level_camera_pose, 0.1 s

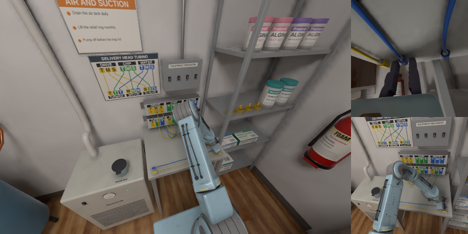R 303 716 580, 51 85 16, -31 0 95, 20. Camera 735, 0 59 81, 100 0 0
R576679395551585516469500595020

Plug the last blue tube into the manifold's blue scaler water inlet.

R576680395551585516469500595000
